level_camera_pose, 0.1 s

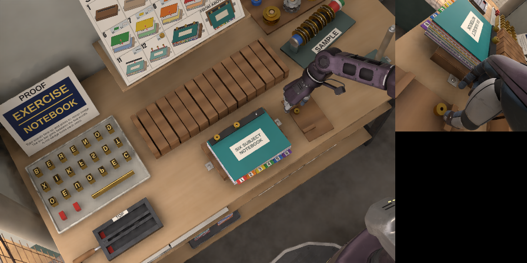R 176 1359 627, 0 100 0, -89 0 -46, 25, tips 13 14 104, 13 65 105, 5 37 62, -8 33 55, -18 33 50. Base. Camera 1413, -8 92 38, 100 9 0
R544840407500600500411500454025t500500500i500500500m500500500r500500500l500500500 B500500500

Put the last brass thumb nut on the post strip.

R546843408501600500411501455025
